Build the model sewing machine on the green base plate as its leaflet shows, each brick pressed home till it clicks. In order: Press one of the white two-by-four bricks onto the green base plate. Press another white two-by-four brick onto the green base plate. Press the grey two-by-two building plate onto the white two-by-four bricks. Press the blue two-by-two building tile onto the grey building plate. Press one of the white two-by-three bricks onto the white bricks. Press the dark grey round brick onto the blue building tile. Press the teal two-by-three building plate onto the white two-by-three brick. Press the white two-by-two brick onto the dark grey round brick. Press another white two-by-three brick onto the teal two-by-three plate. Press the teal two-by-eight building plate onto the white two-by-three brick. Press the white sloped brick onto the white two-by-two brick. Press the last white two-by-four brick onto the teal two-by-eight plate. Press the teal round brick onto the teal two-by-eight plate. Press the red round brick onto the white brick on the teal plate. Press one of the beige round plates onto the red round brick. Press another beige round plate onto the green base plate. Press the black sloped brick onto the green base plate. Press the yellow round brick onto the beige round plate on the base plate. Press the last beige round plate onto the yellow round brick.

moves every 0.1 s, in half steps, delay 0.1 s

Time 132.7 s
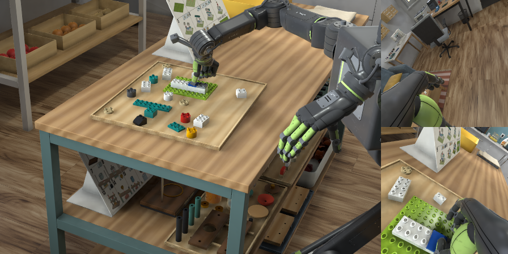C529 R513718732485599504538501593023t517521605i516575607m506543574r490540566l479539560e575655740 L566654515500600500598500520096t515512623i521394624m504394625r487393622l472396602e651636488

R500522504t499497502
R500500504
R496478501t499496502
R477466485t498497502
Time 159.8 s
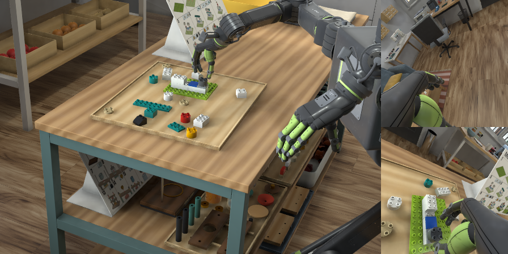C529 R517704724498600499440500580045t515515625i523581627m506568621r490541564l478540558e595653749 L565654516500600500598500520096t515512623i521394624m504394625r487393622l472396602e651636488

Rt500481498i494516497m501487468l501499501
Rt500490498m501496480
Rm500500492
hold
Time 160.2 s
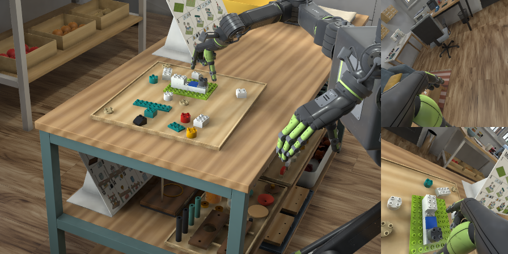C529 R517704724498600499440500580070t515488623i516605624m506543579r490540566l479539559e595653749 L565654516500600500598500520096t515512623i521394624m504394625r487393622l472396602e651636488

R499500496t500507501i499495501
R491502476500504500500t500511501i500489501
R482506453503510501500t500514501i500487501
R474510433504516500500t500511497i500487494e417488470 Le500500500
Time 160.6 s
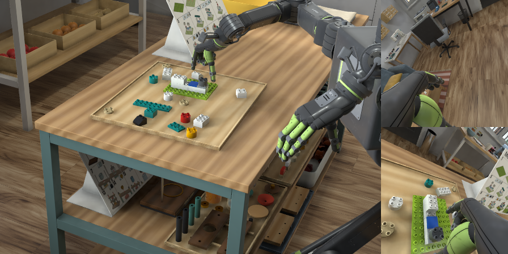C529 R516705722498600499441500580062t515494624i515599625m506544574r490540566l479539559e593653748 L565654516500600500598500520096t515512623i521394624m504394625r487393622l472396602e651636488

R468514418504520500500t500511491i500487487
R464512413505524502500t501513483i501488483
R468516412505526502500i501490488
R468514414505526502500i501497495
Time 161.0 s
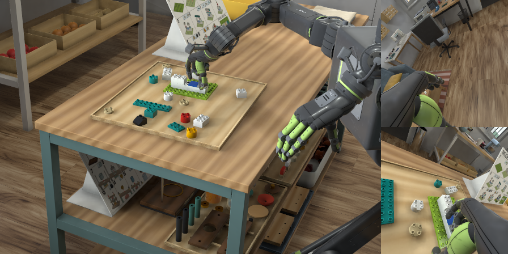C529 R508708702497600504456495590033t516513613i516579610m506544574r490540566l479539559e566651735 L565654515500600500598500520096t515512623i521394624m504394625r487393622l472396602e651636488

R466514414504526500500t500504497i500497499
R466514414504526500500t499501500e415490404 Le500500500
R466514414506524500500t500504500i501494498m500500498r500501499l500501499e425470396
R469512420506522500500t500501499i500499499m501500500r500501500l500500501e437470394
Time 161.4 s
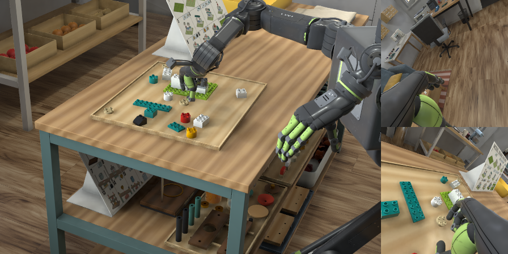C529 R502711686497600508472492596027t516517607i516575608m506544574r490540566l479539559e551651719 L565654515500600500598500520096t515512623i521394624m504394625r487393622l472396602e651636488

R472516427504518500500t501501499i500501500l500500501e453478402
R481520445503512501500m500500501e467490421
R489520466501506502500e483500451
R495514487498502501500
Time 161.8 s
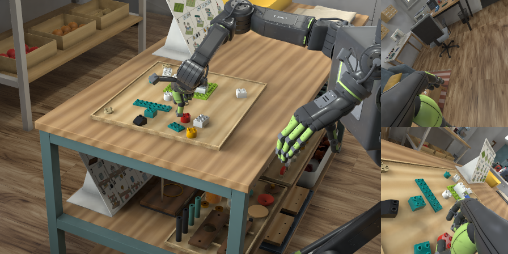C529 R495715669499599512486487598026t517518607i516574607m506544574r490541566l479539560e539646696 L565654515500600500598500520096t515512623i521394624m504394625r487393622l472396602e651636488

hold
hold
R501498502500500500500
hold
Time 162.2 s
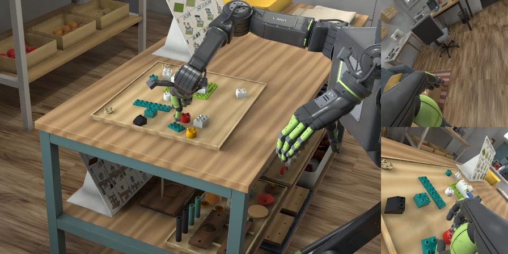C529 R494717668498599512487488598026t517518606i516575607m506544574r490541566l479539560e539646695 L565654515500600500598500520096t515512623i521394624m504394625r487393622l472396602e651636488

R503500501
R501508502
R499514503
R498518501
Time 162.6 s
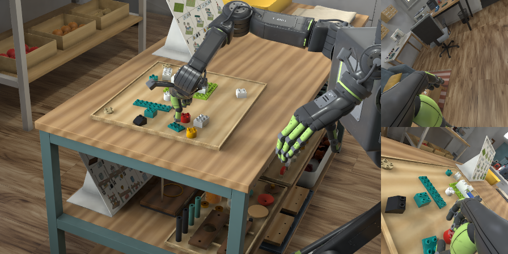C529 R494718668499599512487488598026t517518606i516575607m506544574r490541566l479539560e539647695 L565654515500600500598500520096t515512623i521394624m504394625r487393622l472396602e651636488

R498518501
R500516500
R501514502
R492506507
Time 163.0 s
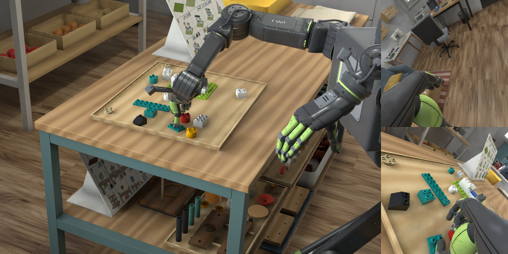C529 R494722668499599512487488598026t517518606i516575607m506544574r490541566l479539560e538649694 L565654515500600500598500520096t515512623i521394624m504394625r487393622l472396602e651636488

R484504515
R478504521
R473504525
R472504526
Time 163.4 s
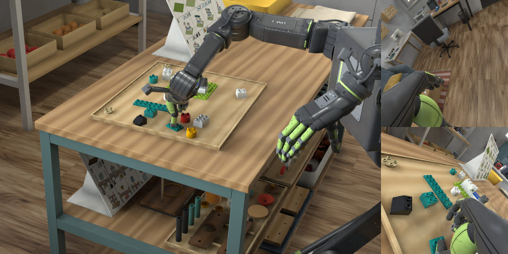C529 R491722670498599511487488598025t516519606i516575607m506544574r490541566l479539560e539650694 L565654515500600500598500520096t515512623i521394624m504394625r487393622l472396602e651636488

R471504524
R471504524
R473504524
R479504519
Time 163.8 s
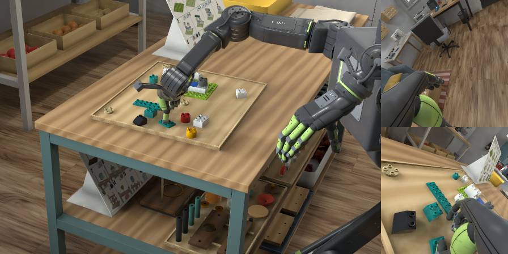C529 R483722675498599511487489599025t516519606i516575607m506544574r490541566l479539560e538650694 L565654515500600500598500520096t515512623i521394624m504394625r487393622l472396602e651636488

R486502514
R493496509
R500490504
R503476501
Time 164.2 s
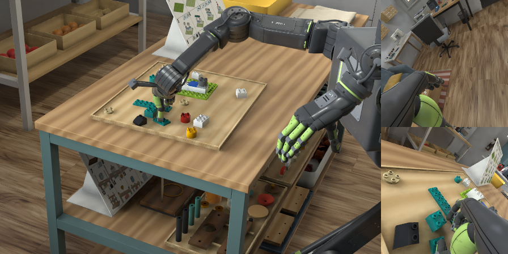C529 R481722677499599511487488598026t516519606i516575607m506544574r490541566l479539560e538651694 L565654515500600500598500520096t515512623i521394624m504394625r487393622l472396602e651636488

R504468500
R503478501
R501492502
hold
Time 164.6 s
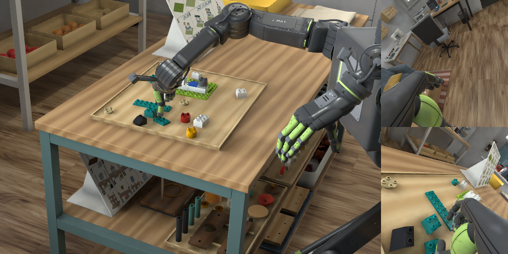C529 R481717677498599512487488598026t517518606i516575607m506544574r490541566l479539560e539648695 L565654515500600500598500520096t515512623i521394624m504394625r487393622l472396602e651636488

hold
hold
hold
R503498503
R503498503
